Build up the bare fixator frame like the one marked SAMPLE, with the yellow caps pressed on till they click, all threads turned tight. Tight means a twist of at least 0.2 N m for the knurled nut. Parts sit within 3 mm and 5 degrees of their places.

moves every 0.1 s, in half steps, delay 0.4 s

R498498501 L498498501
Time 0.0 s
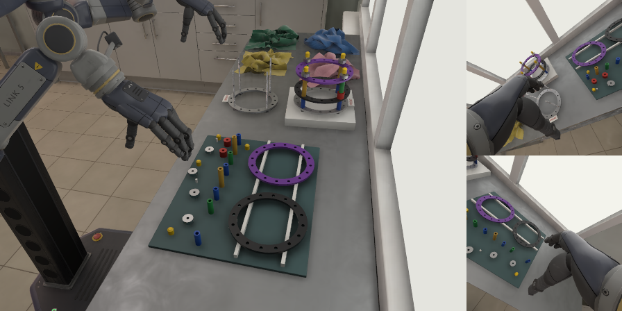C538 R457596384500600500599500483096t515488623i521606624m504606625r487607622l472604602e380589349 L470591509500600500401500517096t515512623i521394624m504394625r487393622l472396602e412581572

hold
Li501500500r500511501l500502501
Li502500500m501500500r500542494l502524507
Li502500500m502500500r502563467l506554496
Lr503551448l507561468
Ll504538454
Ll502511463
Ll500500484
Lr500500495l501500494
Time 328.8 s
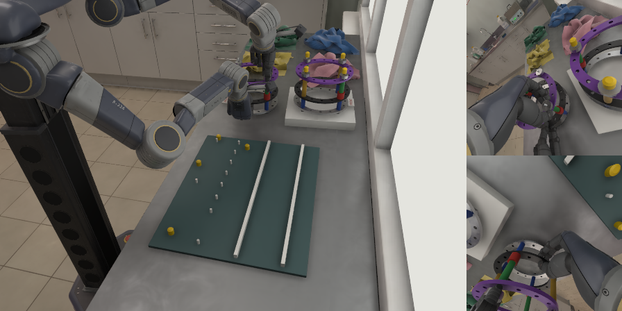C538 R504646508519531593494595470000t515539623i523554625m506553626r490543556l478542551e451612406 L519624512500600500495500400020t515472625i524438626m506437626r490460565l479461558e470555543

L496500500500604500500t499492498i499506498m500503499r500499498l500499499e446478573
L496500500500604500500l500499499
L497498499500604500500r500499498l500499499e433524583
L497498499499600498500r500499498l500499499
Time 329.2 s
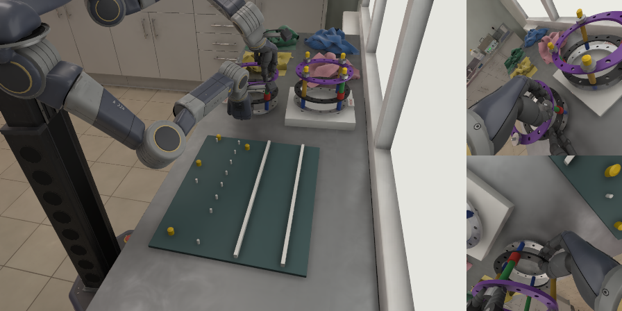C538 R504646508519531593494595470000t515539623i523554625m506553626r490543556l478542551e451612406 L520624512500600500446500416019t516472625i524438626m506437625r490460561l479461555e466551551

L498500501497592499500e441518555
L498500501498580501500
L498498501500570500500
L500498500499566498500
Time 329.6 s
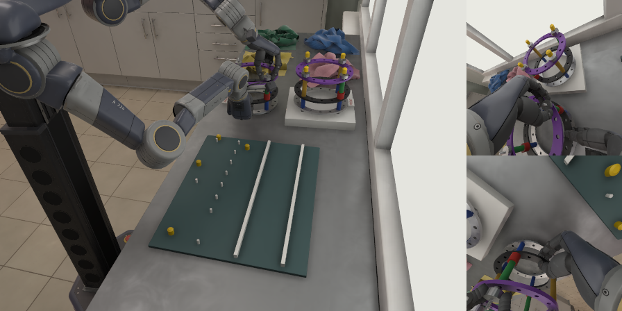C538 R504646508519531593494595470000t514539623i523554625m506553626r490543556l478542551e451612406 L519624512499600501402499479019t516471624i524438626m506437625r490459559l479460554e453550568

L500498500497566499500
L498498501498566501500e500546504
L500498500500566500500
L499498498500572500500e522560486
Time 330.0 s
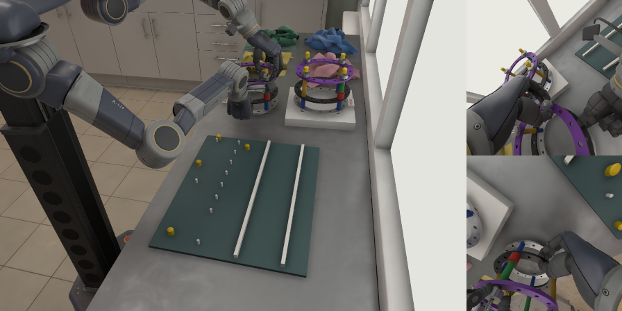C538 R504646508519531593494595470000t514539623i523554625m506553626r490543556l478542551e451612406 L519624512500600501407499537019t516471624i524438626m506437625r490458558l478459553e442554577

L499498498498582501500t497492498
L497500499499590503500e554540458
L497500499501598502500
L499498498501604502500e580506423
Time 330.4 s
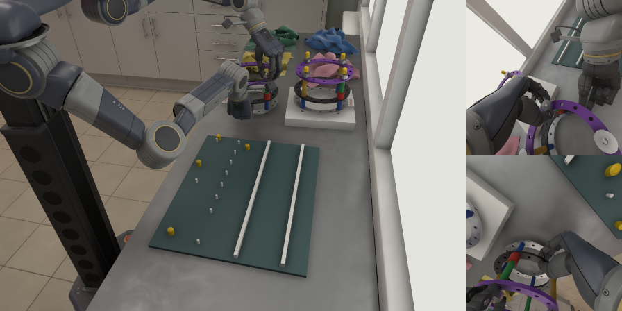C538 R504646508519531593494595470000t515539623i523554625m506553626r490543556l478542551e451612406 L519624512501600501437500578019t516471624i524438626m506437625r490458558l478459553e441563579

L498498496501606502500
L498498496501606502500
L497498497501606502500e573480384
L496498495499586503500
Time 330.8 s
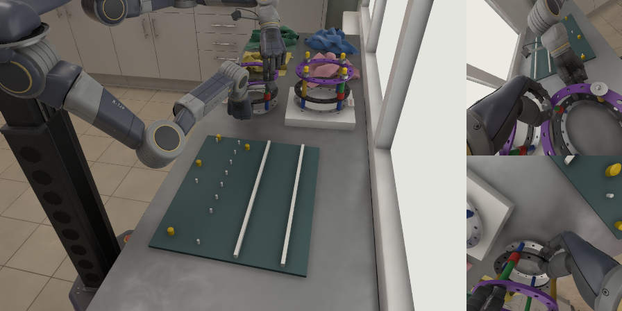C538 R504646508519531593494595470000t515539623i523554625m506552626r490543556l478542551e451612406 L519624513501600501502499600019t515471624i524438626m506437625r490458558l478459553e451572571

L496496495501544502500
hold
hold
hold
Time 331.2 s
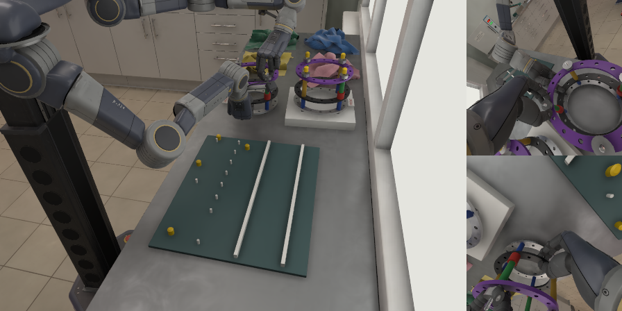C538 R504646508519531593494595470000t515539623i523553625m506552626r490543556l478542551e451612406 L520624513501600500572500569019t515471624i524438626m506437625r490458558l478459553e467570550

L497498497
L497498497500500500500
Lt500493498m500504498e504516490
hold
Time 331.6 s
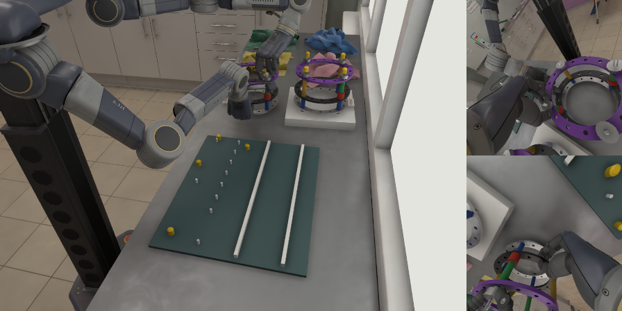C538 R504646508519531593494595470000t515539623i523554625m506553626r490543556l478542551e451612406 L519624512500600500580500560019t515471624i524438626m506437625r490458558l478459553e470569544

Le503522488
Lt500494499i499505499m500503499
Lt500498500i500502500m500501500
L497498497500498500500t500501500i500499500m500499500
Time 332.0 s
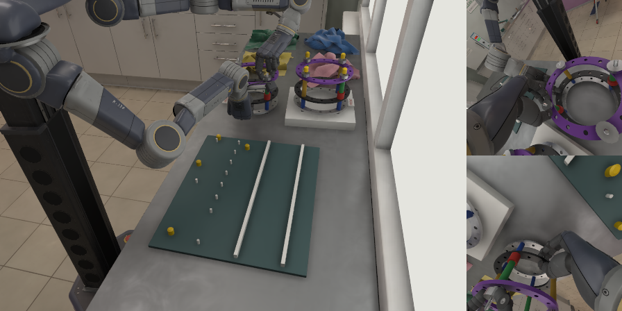C538 R504646508519531593494595470000t515539623i523554625m506553626r490543556l478542551e451612406 L519624512500600500580500560019t515471624i524438626m506437625r490458558l478459553e470570544

L497494497500494500500t500502500i500498500m500498500
L497492497500490500500t500503500i499497500m500497500
L496488500500478500500t500504500i499496500m500496500
L496484500500464500500t500506500i499491499m500493500r500500502l500501502
